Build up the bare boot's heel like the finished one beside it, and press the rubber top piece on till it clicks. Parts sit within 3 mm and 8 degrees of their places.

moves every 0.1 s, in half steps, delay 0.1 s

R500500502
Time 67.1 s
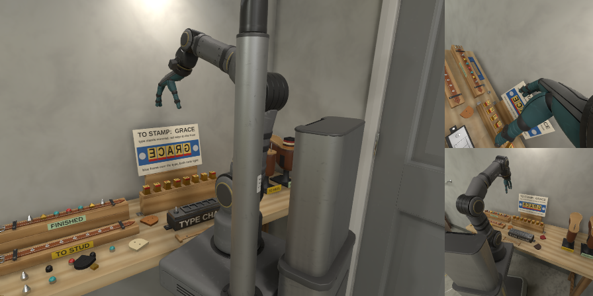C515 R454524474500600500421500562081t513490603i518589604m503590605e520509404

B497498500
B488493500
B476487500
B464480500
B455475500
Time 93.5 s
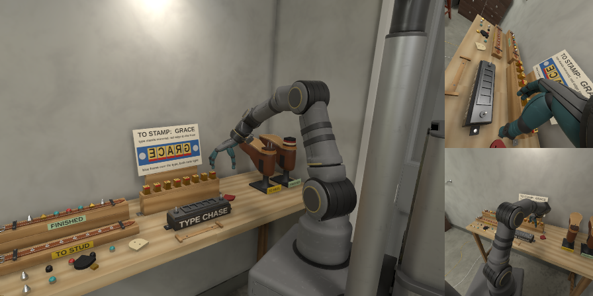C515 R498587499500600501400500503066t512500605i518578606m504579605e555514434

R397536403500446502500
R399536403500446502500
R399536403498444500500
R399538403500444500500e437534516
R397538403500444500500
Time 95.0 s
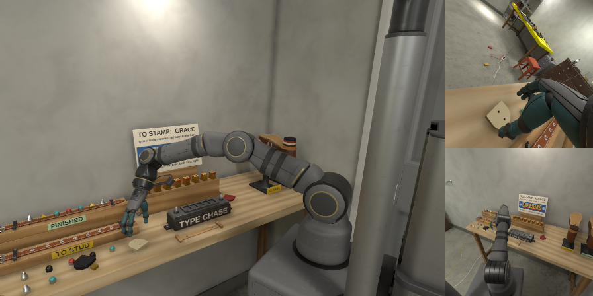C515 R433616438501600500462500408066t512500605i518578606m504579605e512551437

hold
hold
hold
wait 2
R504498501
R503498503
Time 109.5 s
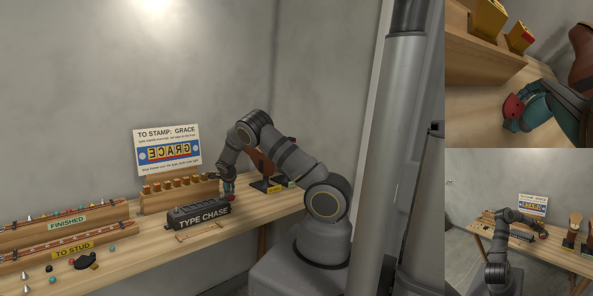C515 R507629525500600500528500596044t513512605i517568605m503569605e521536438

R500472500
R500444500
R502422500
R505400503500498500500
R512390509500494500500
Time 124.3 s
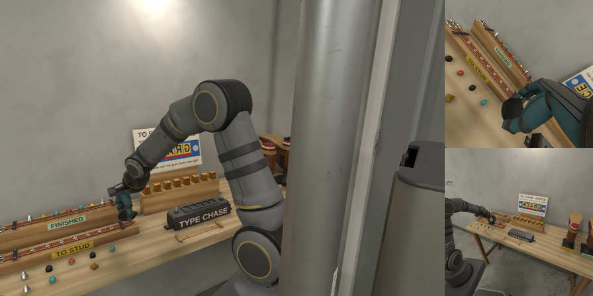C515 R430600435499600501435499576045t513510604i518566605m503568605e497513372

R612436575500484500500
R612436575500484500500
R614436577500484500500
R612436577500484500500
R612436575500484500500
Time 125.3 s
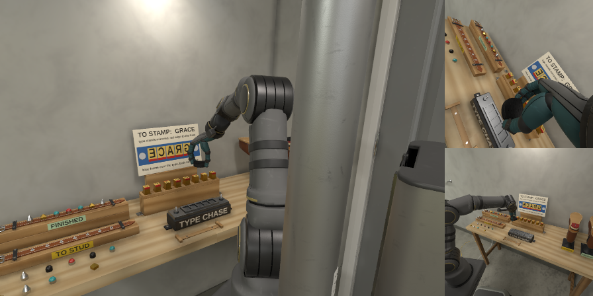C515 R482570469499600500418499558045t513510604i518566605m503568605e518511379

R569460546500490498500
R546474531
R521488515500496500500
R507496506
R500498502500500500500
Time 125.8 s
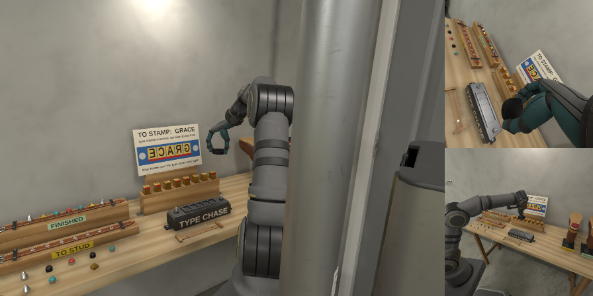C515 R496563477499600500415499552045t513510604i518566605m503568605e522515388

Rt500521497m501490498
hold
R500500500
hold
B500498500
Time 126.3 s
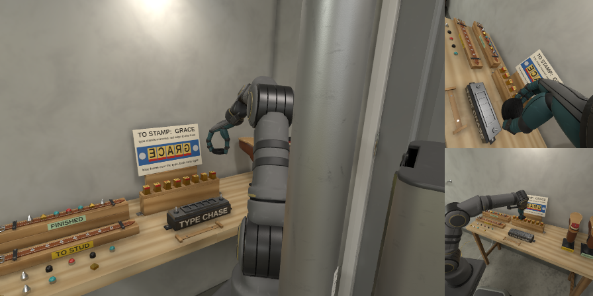C515 R496563477500600501415499553045t512510605i518566605m503568605e522515388

B500491500
B500480500
B500470500
B499461500
B499452500
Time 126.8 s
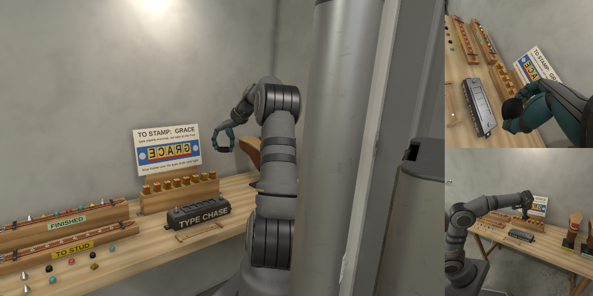C515 R503563486500600501415499553045t512510605i518566605m503568605e529515397

B499445500
B499439499
B499435499
B499433500
B499432500
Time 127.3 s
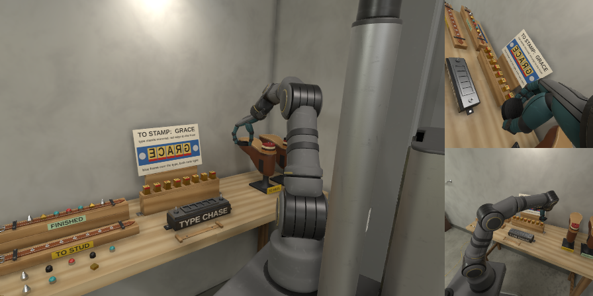C515 R522563509500600501415499553045t512510605i518566605m503568605e546515417

B499432500
B499434500
B500438500
B500443500
B499450500
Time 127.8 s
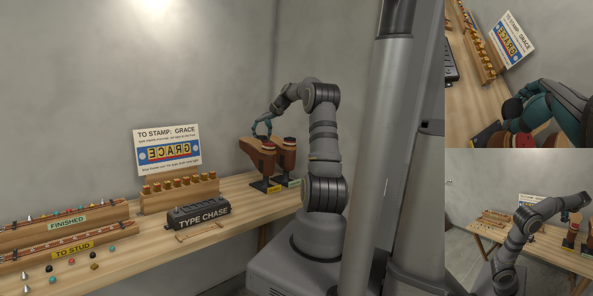C515 R545563539500600500415499553045t512510605i518566605m503568605e571515449

B499458500
B499467499
B500477500
B500487500
hold
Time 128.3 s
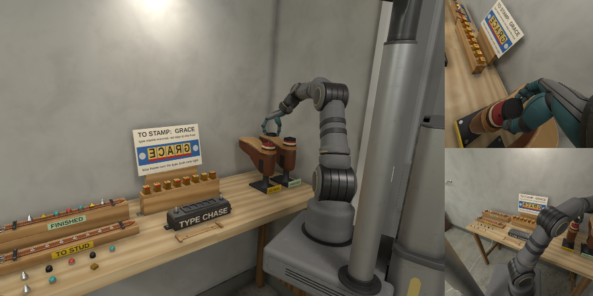C515 R556563552499600500415499553045t512510605i518566605m503568605e582515462

hold
hold
hold
hold
R491506502500484500500
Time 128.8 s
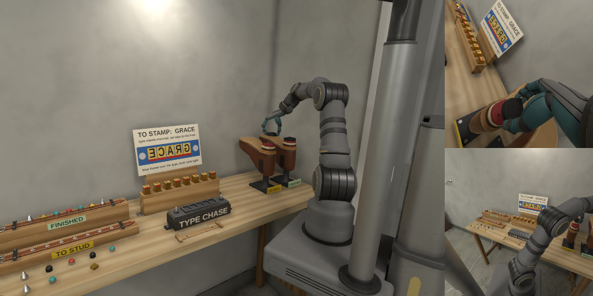C515 R555563551500600501415499553045t512510605i518566605m503568605e582515462

R485512505500470500500t502521496m501490497
R487520505500470500500
R495526503500482500500
R498528500500492500500
R498528500
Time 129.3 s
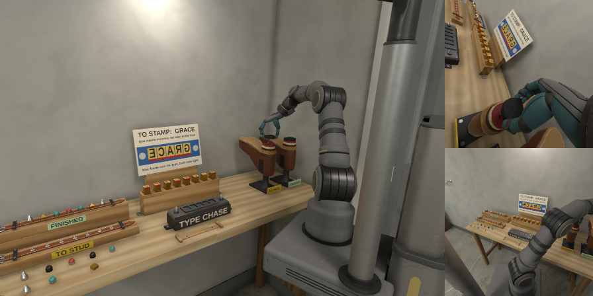C515 R554567552500600500408499538044t513510604i518566605m503568605e582518466

R498522502
R500518500
R500512500
R500510500
R498508500
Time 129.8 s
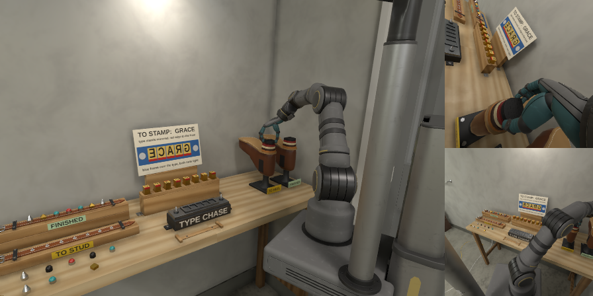C515 R554571552500600501407499537045t513509604i518566605m503568605e583519467

R500508502
R500508502
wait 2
R500500500
R500494500
R500494500
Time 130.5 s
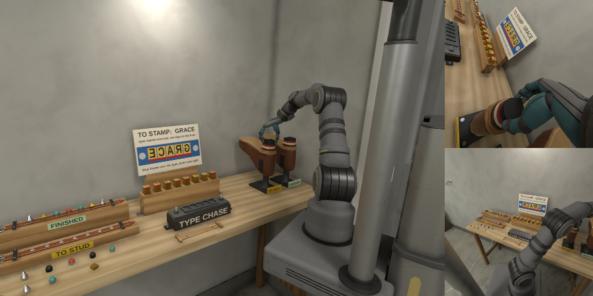C515 R554571552500600501407499537045t513509604i518566605m503568604e583519467

hold
hold
R498498502
hold
Rt500521497i498489499
hold
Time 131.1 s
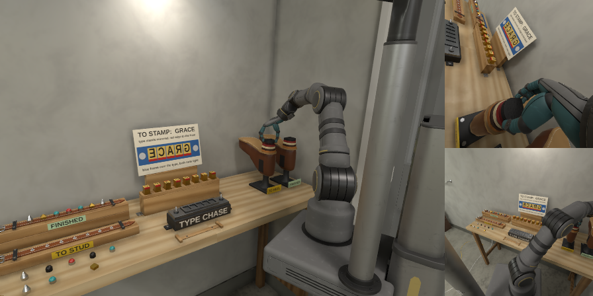C515 R553571552500600500407499537045t513509604i518566605m503567605e583519467

hold
hold
R498500500
Rt500523497m502491498
hold
hold
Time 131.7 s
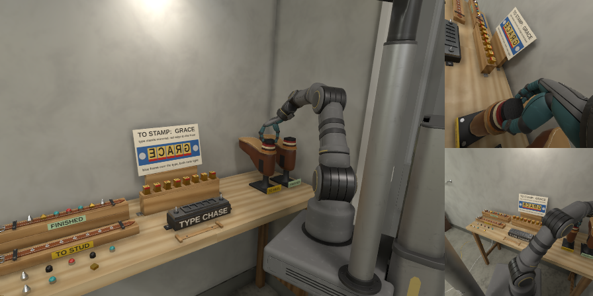C515 R553571552500600500407499537046t513509604i518566606m503568605e583519467

hold
R498498498500484500500
R499498496500470500500
R500504498500472500500
R500508500500484500500
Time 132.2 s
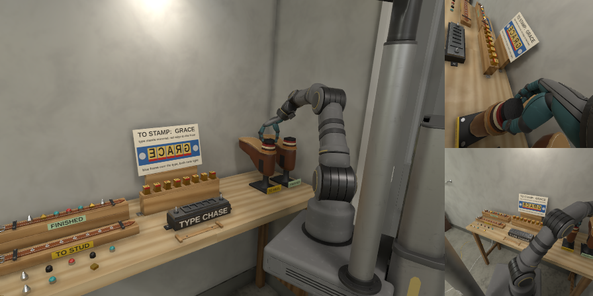C515 R553571551500600500404499529046t512509605i518566606m503568605e583520469

R500510500
R498508500
Rt502522497i499488498
hold
hold
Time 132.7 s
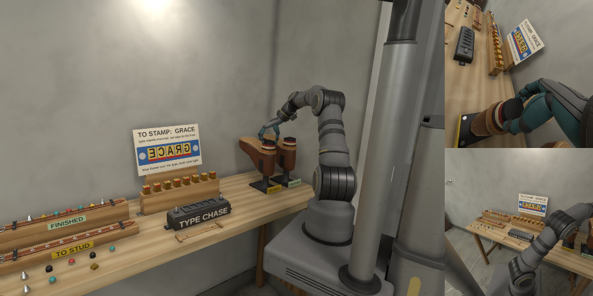C515 R553572551499600500403499522047t511508605i518566605m503568605e583521470

Rt502511499i499494499m501495499
R500498500t500501500i500501500m500500501
Rt500499500m500501500
Rt500499500i500502500m500502500
Rt500498500i500502500m500502499
Rt500498500i500503500m500503500
R498500500t501493500i499510500m500508500
Rt501495500i499508500
Rt501497500m501504500
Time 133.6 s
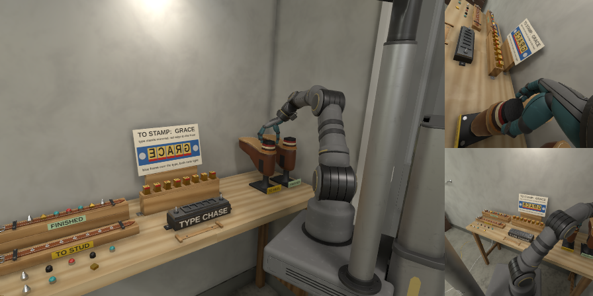C515 R553572551499600500403499522059t511503605i518574606m503575605e583521470

R502490502i500501500
R505476503t501500500
R507472504t501504500i500495500m500494500
Rt501510500i500490500m500489501
Rt500511500i500490500m500488501
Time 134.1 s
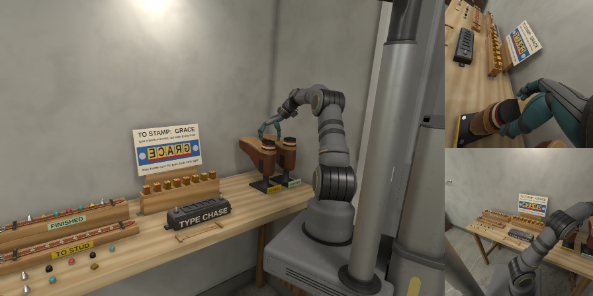C515 R554568552499600501403499522055t513505605i517573606m504573605e584522471

Rt500511500i500489500m500488500
Rt500510500i500488500m500488500
Rt500510500i500495500m500494500
Rt500505500i500494500m500495500
Rt500504500
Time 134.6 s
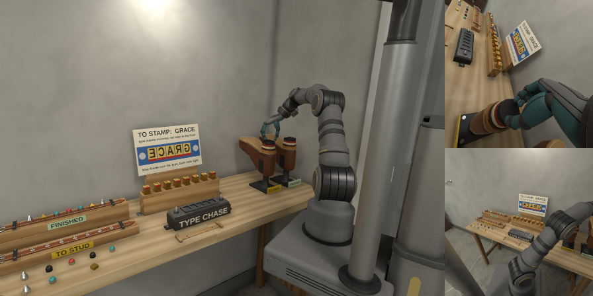C515 R554568552499600500403499522027t513519605i517560606m504559606e584522471

Rt500501499i500497499m500498499
Rt501509498i500493498m500496499
R498502502t500502500i500499500m499500500
R498508502m500501500
R500512502
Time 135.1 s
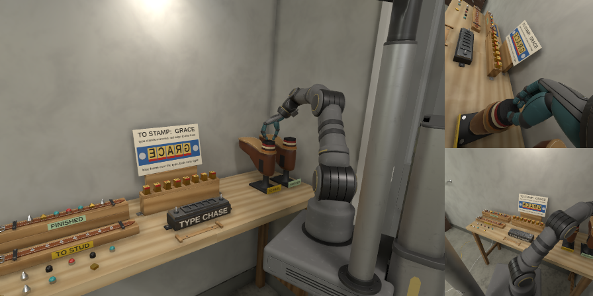C515 R554569552499600500403499522018t513524604i517554605m503556605e584522471

R500508500
Ri500501500
Rt500499500
hold
Rt500498500i501501500
R500508500
R500516500
R500522500
R500528502i500501500
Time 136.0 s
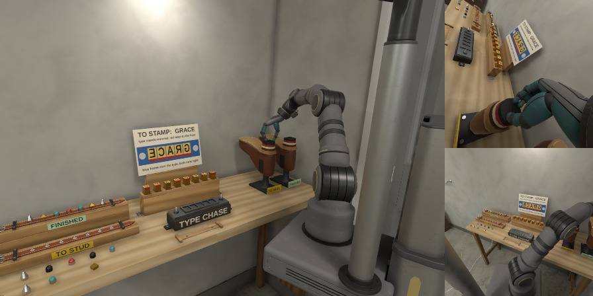C515 R554570552499600501403499523021t513523604i518556605m504557605e584522471

R500532502t500498501
R500534502t500501500i500499500
R500536502
hold
hold
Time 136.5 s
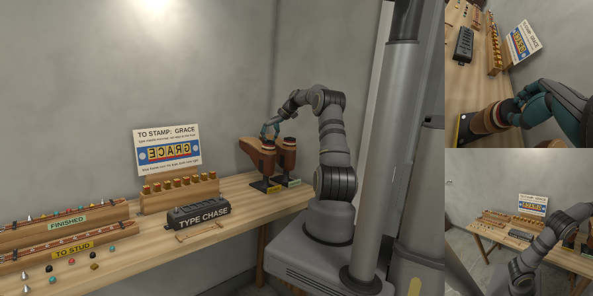C515 R554570552499600502403499523021t512523603i518556605m504557605e584521471

R500508502
R500482500
R502458490t500493502i500507502m500508502
R508440475t500477502i500522502m500522502
R513438452t500468500i500531500m500528501
R519442433t501473498i500525498m500525499
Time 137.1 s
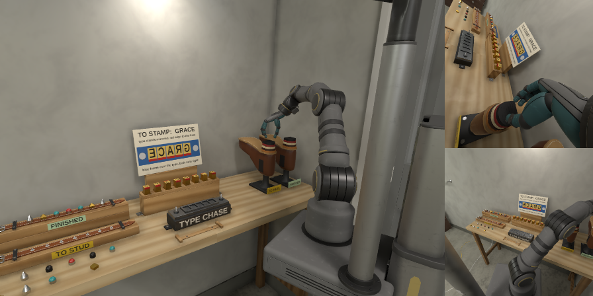C515 R555564550500600501403499523035t512516605i518564607m504565607e583520469

R520450419i500514497
R523462417
R517476434m500502499
R512484456
R505492479
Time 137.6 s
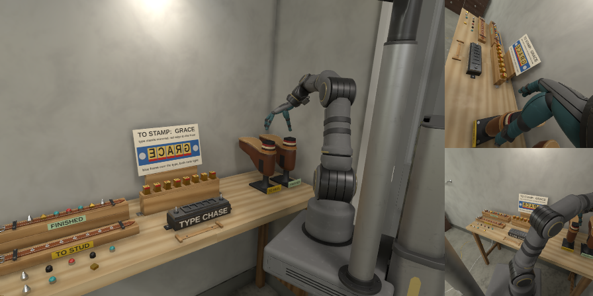C515 R559553533499600501403499523081t513490603i518588605m504590606e582511452

hold
hold
hold
hold
hold
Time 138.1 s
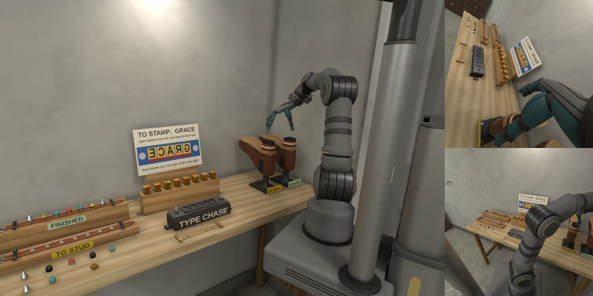C515 R560552530499600500403499522081t513490603i518588605m504590605e582510449

hold
hold
hold
hold
hold
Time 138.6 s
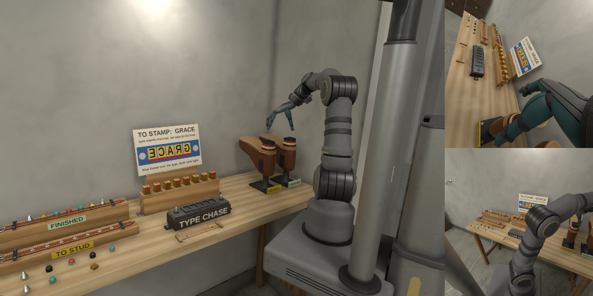C515 R560552530499600500403499522081t513490603i518588605m504590605e582510449

done
